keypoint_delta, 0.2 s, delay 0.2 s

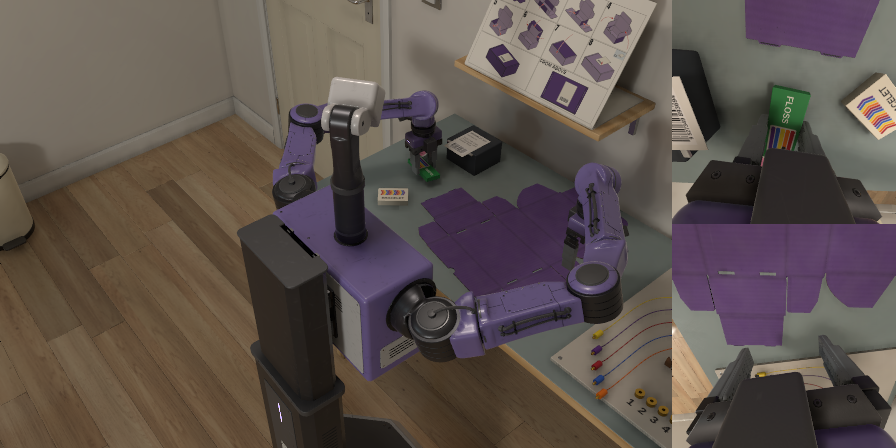R 503 1220 1264, 0 100 0, 77 0 63, 94. L 180 1305 1742, 3 100 1, -90 3 -44, 44. Base. Camera 2125, -4 65 75, 100 6 0

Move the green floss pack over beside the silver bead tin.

R500500500 L491524505502499500486503492
